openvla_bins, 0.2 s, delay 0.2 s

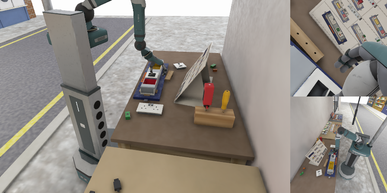R 87 -162 1362, 2 83 55, 99 6 -14, 62, tips 15 9 124, 24 85 126, 6 86 125. Base. Camera 688, -3 -84 -54

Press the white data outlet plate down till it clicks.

128 124 126 128 128 128 165 128 128 128 128 128 128 128 128 128 128 128 128
